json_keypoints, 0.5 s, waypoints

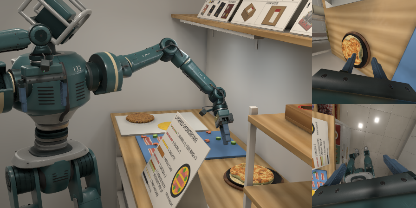R 323 -141 398, 0 0 -100, 0 -100 0, 110. L 319 642 121, 54 -20 -82, -68 46 -57, 46. Base. Camera 1476 -552 711, -79 56 -25, 58 81 0
{"right": {"points": [323.3, -141.0, 517.8, 323.4, -75.8, 397.9, 323.3, -205.8, 397.7]}, "left": {"points": [254.0, 666.8, 218.4, 296.6, 657.6, 101.9, 341.5, 627.3, 139.3]}, "base": [0.0, 0.0, 0.000]}

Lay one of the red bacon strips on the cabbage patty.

{"right": {"points": [323.3, -141.2, 517.8, 323.3, -76.0, 397.9, 323.2, -206.0, 397.7]}, "left": {"points": [194.4, 686.2, 261.0, 228.1, 699.6, 141.9, 258.4, 645.0, 162.6]}, "base": [-0.2, 0.1, 0.000]}
